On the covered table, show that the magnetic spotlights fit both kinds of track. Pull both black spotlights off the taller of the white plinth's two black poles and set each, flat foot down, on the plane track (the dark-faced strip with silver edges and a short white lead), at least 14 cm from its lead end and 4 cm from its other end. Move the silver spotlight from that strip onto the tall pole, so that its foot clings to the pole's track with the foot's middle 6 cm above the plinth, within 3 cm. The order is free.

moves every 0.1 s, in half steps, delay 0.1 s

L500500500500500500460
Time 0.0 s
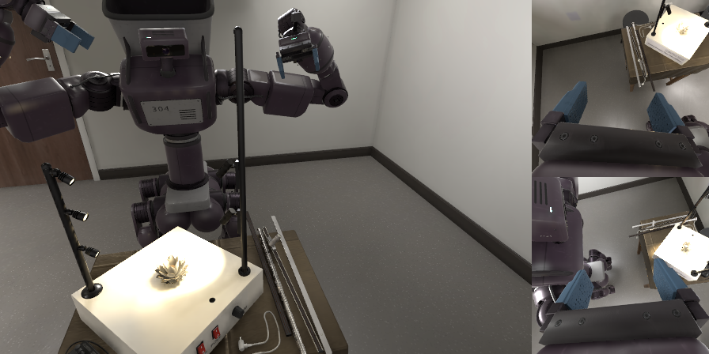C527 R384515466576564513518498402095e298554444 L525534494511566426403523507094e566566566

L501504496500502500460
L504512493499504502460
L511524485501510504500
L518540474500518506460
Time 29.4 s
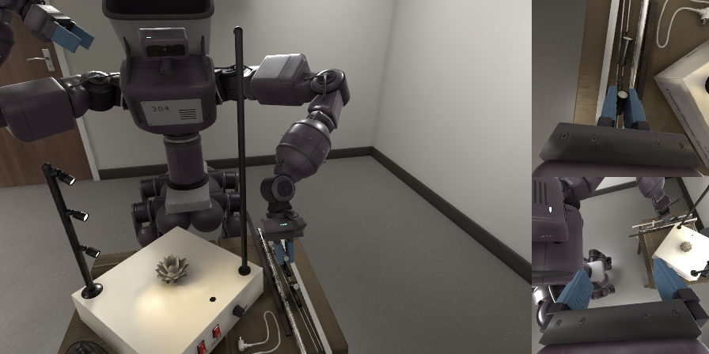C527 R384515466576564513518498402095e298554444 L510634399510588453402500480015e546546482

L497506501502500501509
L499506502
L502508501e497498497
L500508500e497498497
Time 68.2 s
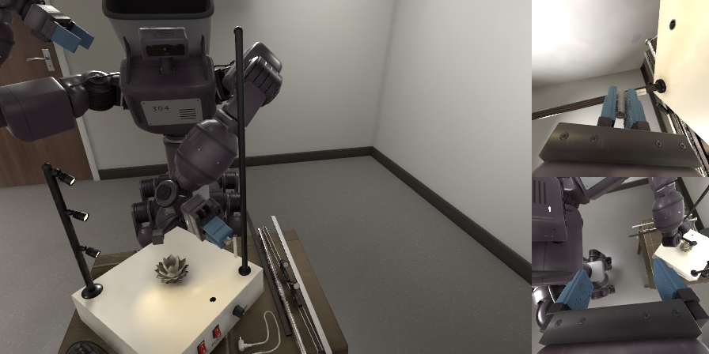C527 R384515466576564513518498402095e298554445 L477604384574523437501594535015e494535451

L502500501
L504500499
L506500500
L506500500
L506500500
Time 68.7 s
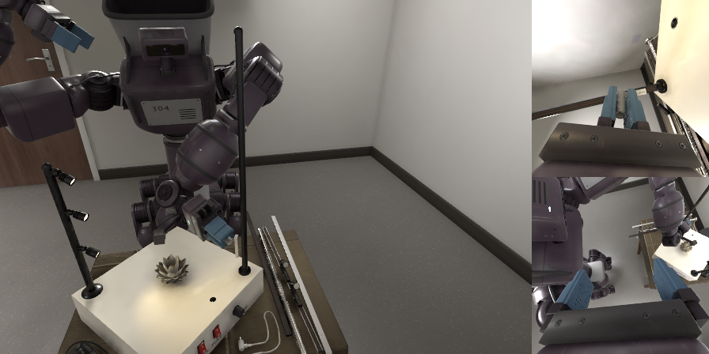C527 R384515466576564513518498402095e298554445 L478604384574523437501594535015e495535451

L509500499
L511500499
L511500499
L506500500500498500509
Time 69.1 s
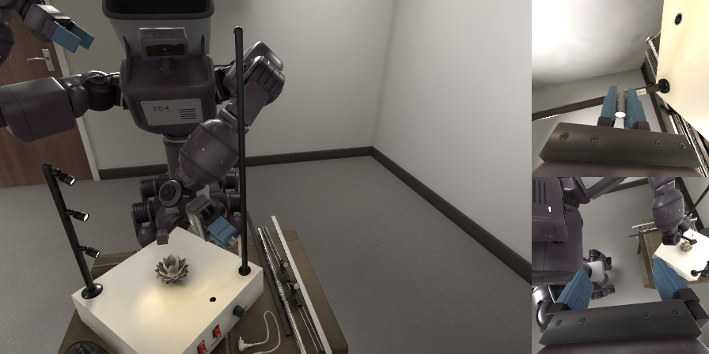C527 R384515466576564513518498402095e298554445 L479604384574523437501594535015e496534451

hold
hold
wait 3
L501500498
L498500499e494494498
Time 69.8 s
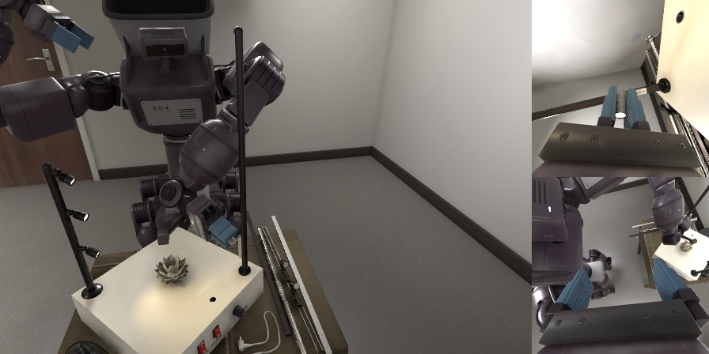C527 R384515466576564513518498402095e298554445 L480604384575523438501594535015e496534451

hold
L496500499
L496498499500500500509
L498498499500500500509
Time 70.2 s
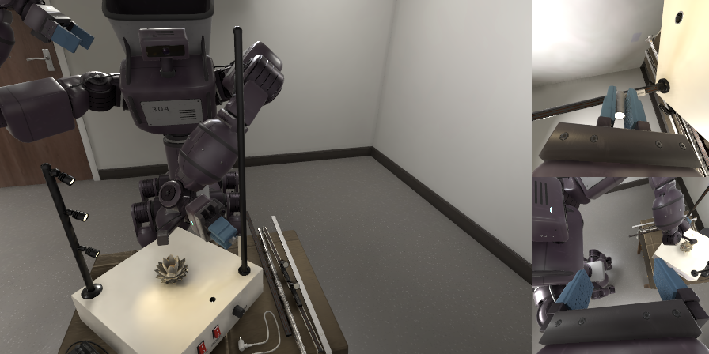C527 R384515466576564513518498402095e298554444 L479604384575523438501594535016e495534451

hold
L500500500
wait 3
L500500500500502500495
hold
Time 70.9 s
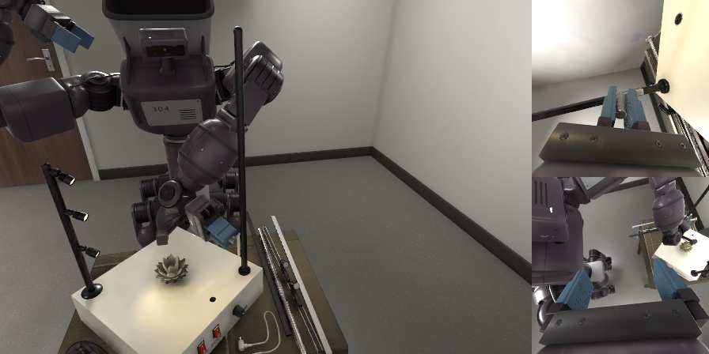C527 R384515466576564513518498402095e298554444 L479604384575523438501594535015e495534451

L500500500500500500500
hold
hold
L497498501
L485498508
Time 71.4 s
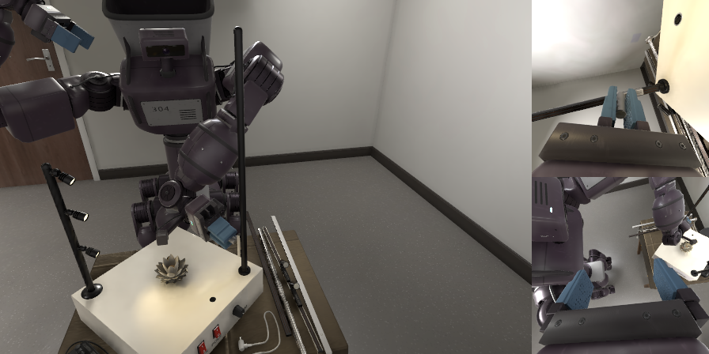C527 R384515466576564513518498402095e298554444 L479604384575523438501593535014e495534451

L473500513
L471500512
L482500509
hold
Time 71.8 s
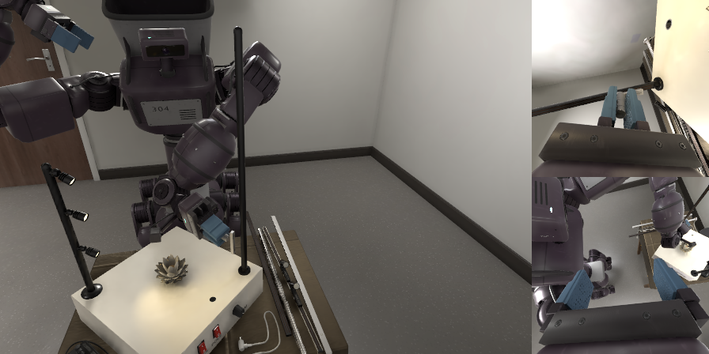C527 R384515466576564513518498402095e298554444 L475604386575523438501594535014e493534450

hold
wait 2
L502500501500500500509
L503502499
L504502499
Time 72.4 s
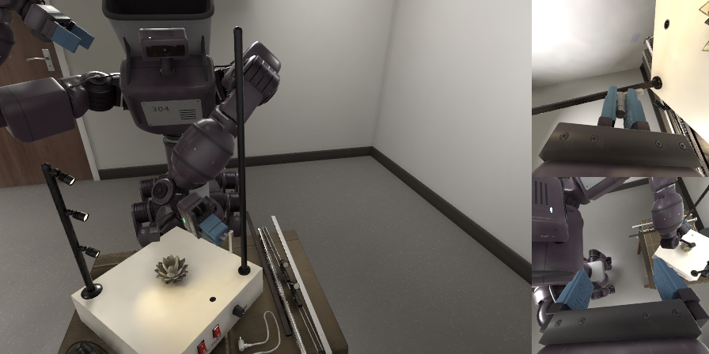C527 R384515466576564513518498402095e298554444 L474604386575523438501593535014e493534450

L504502499500498500500
L504500499500498500509
L503500499500498500509
L503502499
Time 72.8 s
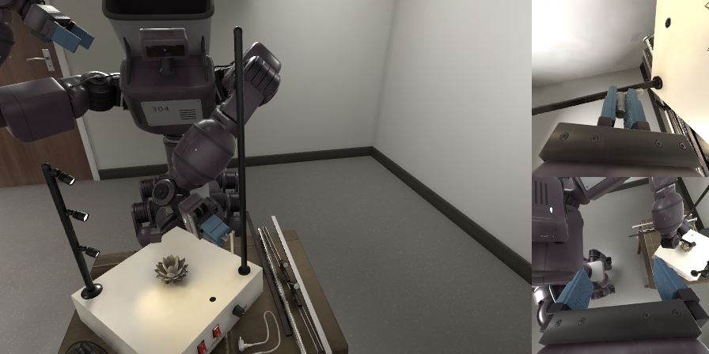C527 R384515466576564513518498402095e298554444 L475604386575523438500593535015e493534450

L504502499500498500509
hold
L504500499
L504500499
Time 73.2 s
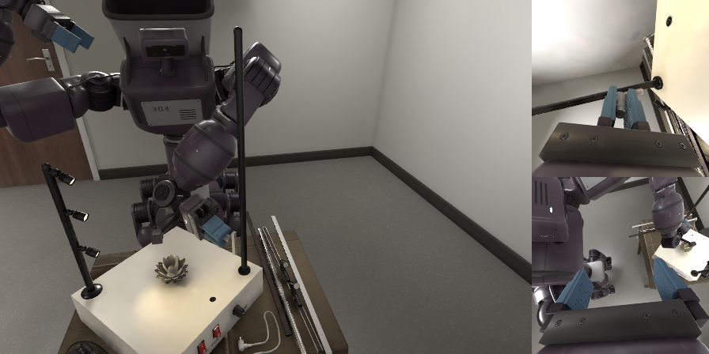C527 R384515466576564513518498402095e298554444 L476605386576523439500593536015e493535450

hold
L503500499
L503500499
hold
hold
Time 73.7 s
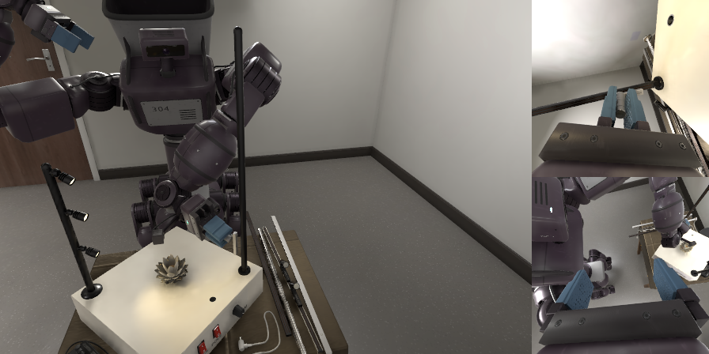C527 R384515466576564513518498402095e298554444 L477605386576523439500593535015e494535450

hold
L505500497
L508500496
L510500495
L509500497
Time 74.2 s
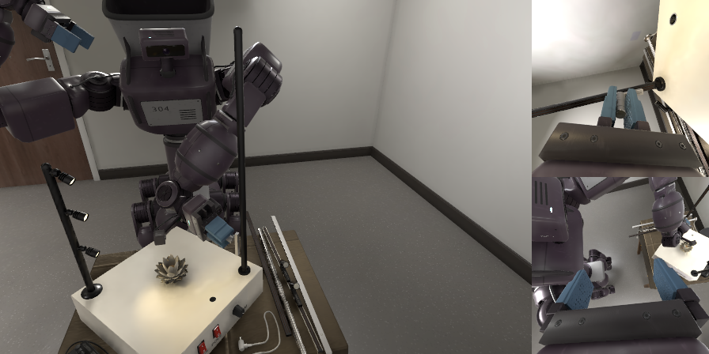C527 R384515466576564513518498402095e298554444 L478605385576523439500593535015e494535450

L511500497
L511500497
L507502498502500501509
hold
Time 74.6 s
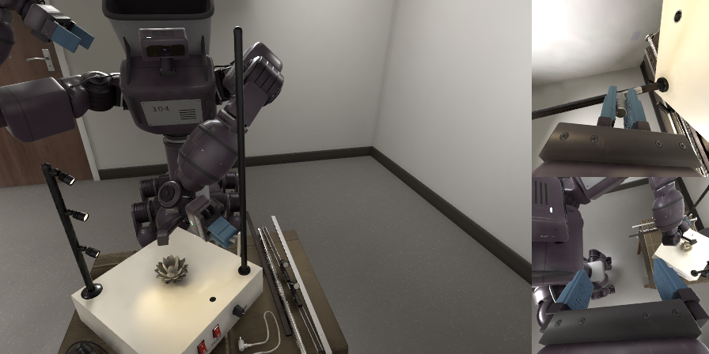C527 R384515466576564513518498402095e298554444 L479605385576523439500593535015e495535451

hold
hold
hold
hold
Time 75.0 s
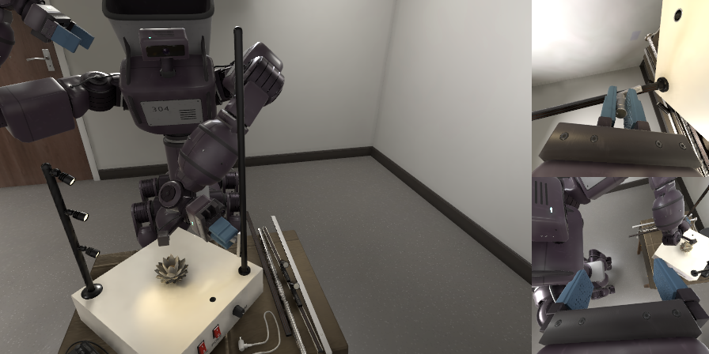C527 R384515466576564513518498402095e298554444 L480605384576524439500593536015e496535451

hold
hold
L500500500498500499507
hold
L500502500500500500500
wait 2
L497500501
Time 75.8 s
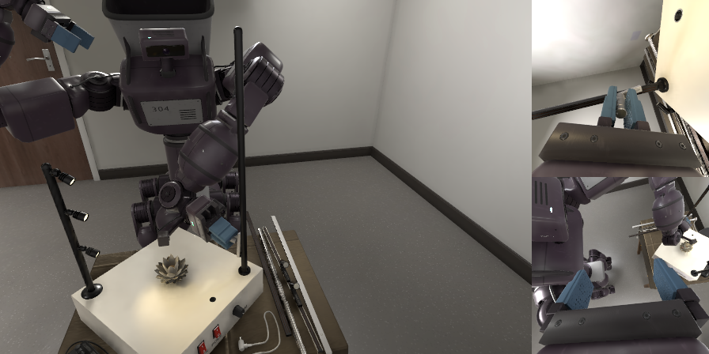C527 R384515466576564513518498402095e298554444 L480605384576523439500593536015e495535451

L486500506
L475500513
L472498516508504496500
L483496514515510492500
L496498507519514491500
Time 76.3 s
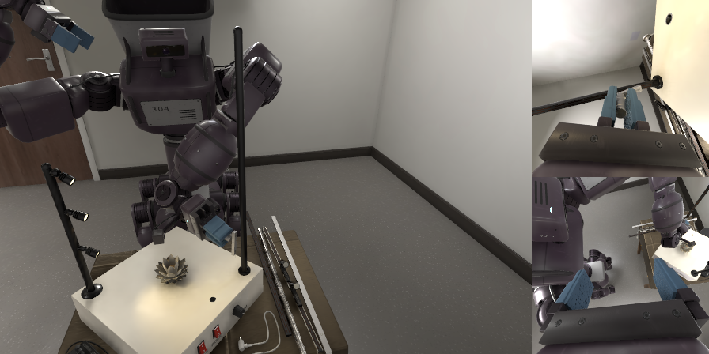C527 R384515466576564513518498402095e298554444 L476605387576524439501593537015e494534450

L503498503517514493500
L506500500512508495500
hold
hold
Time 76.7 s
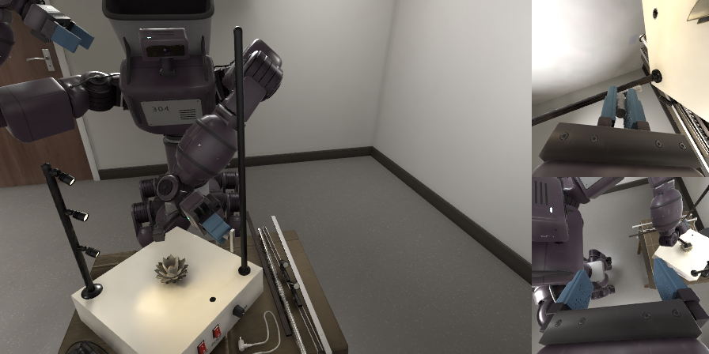C527 R384515466576564513518498402095e298554444 L476605388571527435509588547015e495531451

L498498499
hold
hold
L501500498500500500509
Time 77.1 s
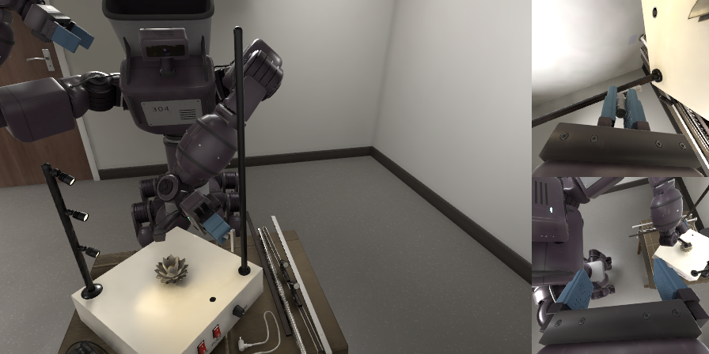C527 R384515466576564513518498402095e298554444 L476604387572527436509588547015e495531451

L503500499
L503500499
L503500499498498499500
L503500497498498499509
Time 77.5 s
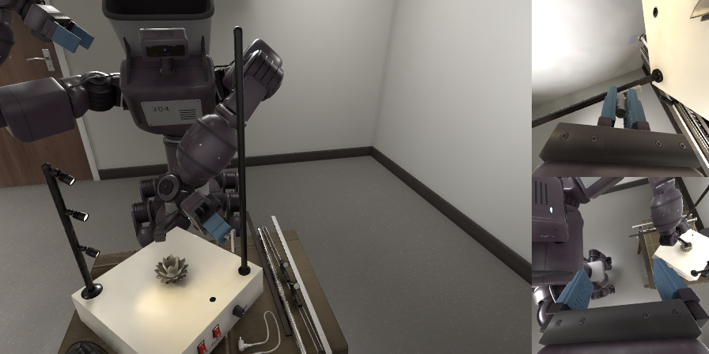C527 R384515466576564513518498402095e298554444 L476604387572527436509588547015e495531451

hold
L503500499501500498509
L503498499
L503498499
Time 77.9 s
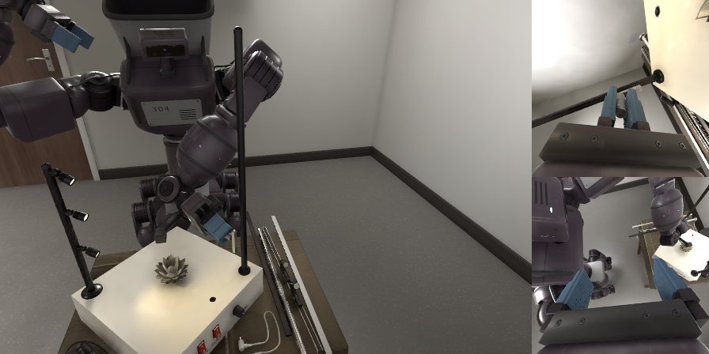C527 R384515466576564513518498402095e298554444 L477604387572526436510588547015e495532451

L504500499
L504500499498498499500
L503500499
L501500498
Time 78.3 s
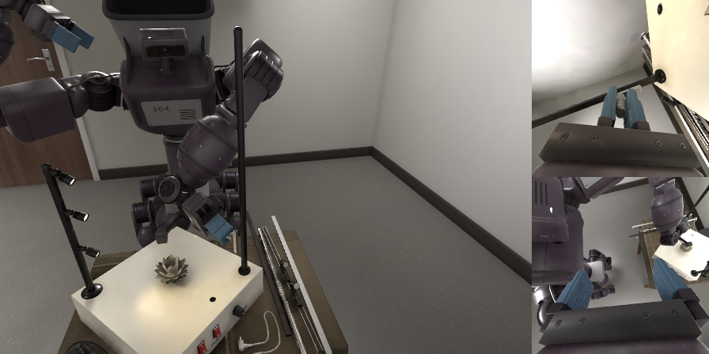C527 R384515466576564513518498402095e298554444 L477604386573525437510588546015e495532451

L503500499
hold
hold
hold
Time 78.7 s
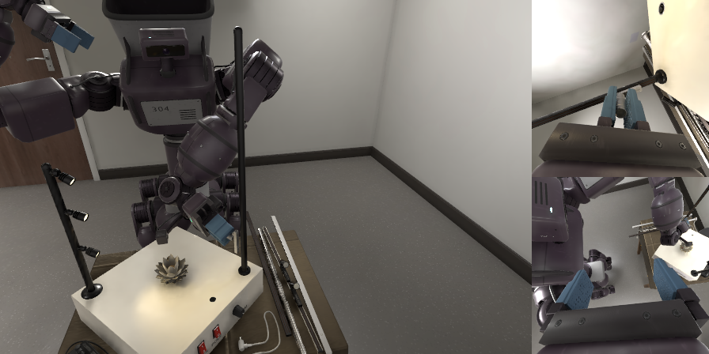C527 R384515466576564513518498402095e298554444 L478604386573525437510588546015e495532451

L502500501502502501500
L504500499501506503500
L511500497
L516502495
L513502493
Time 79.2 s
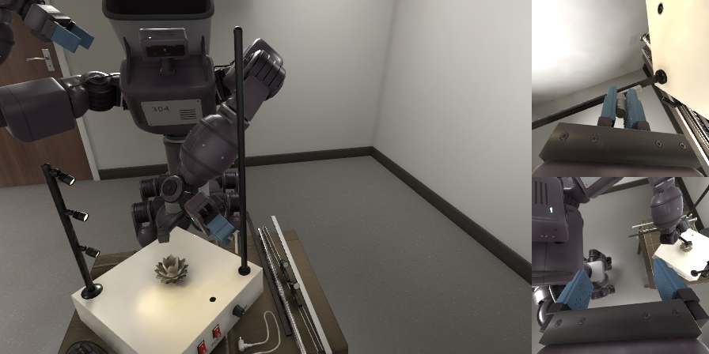C527 R384515466576564513518498402095e298554444 L479604386571527435510588547015e497531452

hold
L500498500500500500509
hold
hold
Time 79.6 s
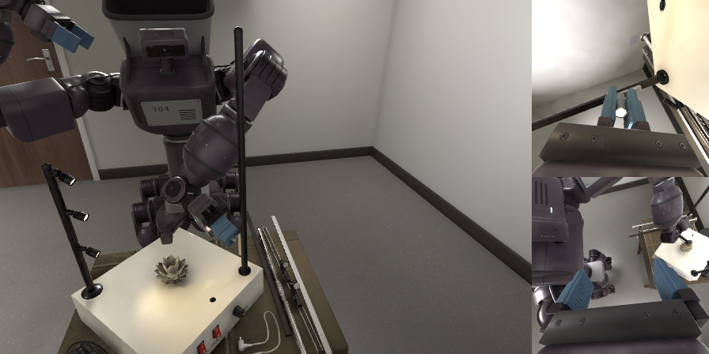C527 R384515466576564513518498402095e298554444 L480605385571527435510588547015e497531452

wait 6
L497498501
hold
hold
hold
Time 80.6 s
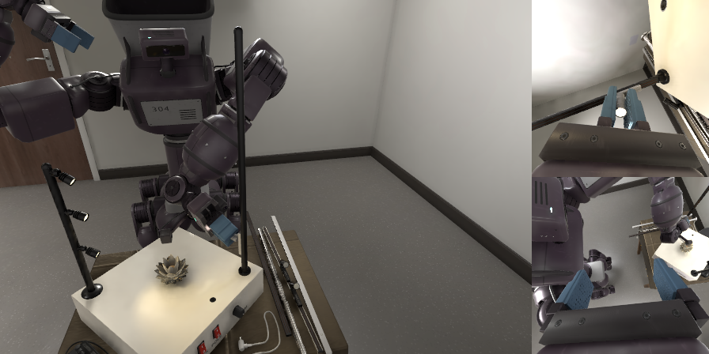C527 R384515466576564513518498402095e298554444 L480604386571527435510588547015e497531452

L500502500
hold
hold
L500500500500500500521
